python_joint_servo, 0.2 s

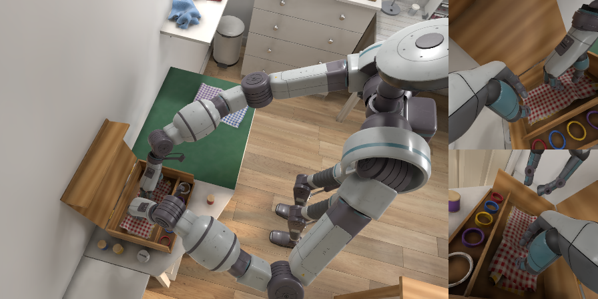R joints 83 -8 -82 42 88 -47 -41, 775 320 44, 3 1 -100, 17 99 1, 32, tips 21 32 153, 30 84 155, 6 84 155. L joints 38 47 -11 98 42 -72 14, 731 457 149, 1 0 -100, -100 0 -1, 20, tips 21 -38 154, 30 -78 154, 5 -79 155. Torso joints 521. Base. Camera 440 741 1328, 7 -49 -87, -95 -29 9
right.servo_j([1.440, -0.136, -1.431, 0.737, 1.535, -0.827, -0.715])
right.gripper.move(0.032)
right.move_thumb(0.021, 0.032, 0.153)
right.move_index(0.030, 0.084, 0.155)
right.move_middle(0.006, 0.084, 0.155)
left.servo_j([0.664, 0.813, -0.184, 1.713, 0.732, -1.261, 0.240])
left.gripper.move(0.020)
left.move_thumb(0.021, -0.038, 0.154)
left.move_index(0.030, -0.078, 0.154)
left.move_middle(0.005, -0.079, 0.155)
torso.move(0.521)
base.move(0.000, 0.000, 0.000)

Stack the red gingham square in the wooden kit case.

right.servo_j([1.428, -0.146, -1.425, 0.710, 1.536, -0.822, -0.740])
right.move_middle(0.006, 0.084, 0.154)
left.move_index(0.030, -0.077, 0.154)
